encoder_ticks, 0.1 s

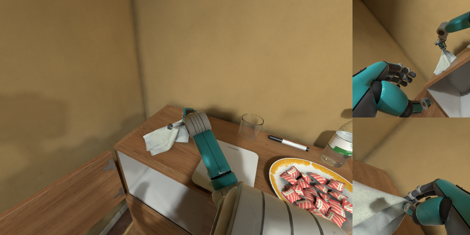R joints 6 33 45 101 5 -58 27, 301 -505 901, 35 -38 -85, 43 -75 51, 0, tips 9 31 79, 13 38 82, 3 39 82, -8 35 81, -18 36 72. L joints 45 50 -78 106 6 26 53, 290 -9 860, 8 -82 -56, -26 52 -81, 34, tips 10 -9 82, 14 -53 83, 2 -53 83, -8 -54 80, -18 -55 72. Torso joints 313. Head -60 33. Camera 91 -78 1224, 42 -73 -55, -87 -50 0
2113,2420,2556,3201,2104,1394,2351,0,9,31,79,13,38,82,3,39,82,-8,35,81,-18,36,72,2563,2619,1164,3258,2116,2348,2648,34,10,-9,82,14,-53,83,2,-53,83,-8,-54,80,-18,-55,72,313,1366,2424

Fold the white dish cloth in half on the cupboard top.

2076,2471,2568,3132,2201,1458,2287,0,12,40,75,13,30,79,3,38,81,-8,36,81,-18,36,72,2564,2619,1164,3257,2116,2348,2648,35,10,-9,82,14,-53,83,2,-53,83,-8,-53,80,-18,-55,72,313,1366,2424
